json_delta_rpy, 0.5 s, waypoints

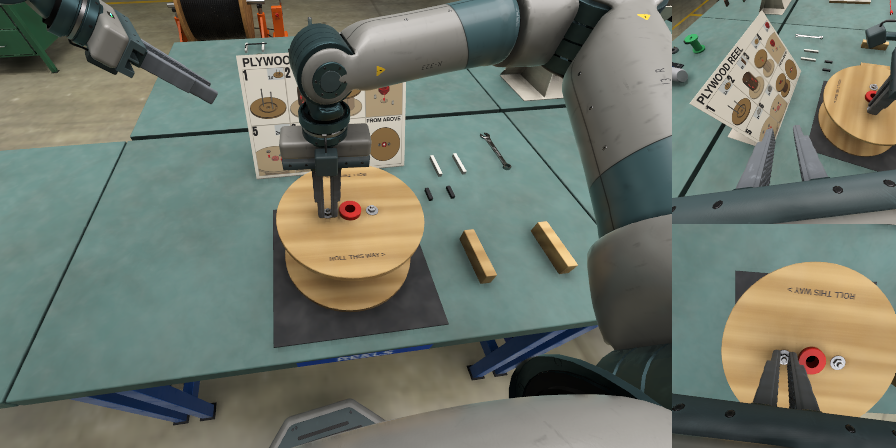R 485 -100 1023, 0 0 -100, -20 -98 0, 12. L 689 71 1171, 20 -64 -74, -95 -30 0, 29. Base. Camera 128 -19 1448, 59 -16 -79, -26 -97 0

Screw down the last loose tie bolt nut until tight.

{"right": {"position": {"x": 1.1, "y": 0.2, "z": 0.2}, "rotation": {"roll": -0.2, "pitch": -0.1, "yaw": -55.7}, "grip": 0.00}, "left": {"position": {"x": 0.4, "y": 0.0, "z": 0.1}}, "base": {"forward": 0.0, "left": -0.1, "turn_left": 0.0}}
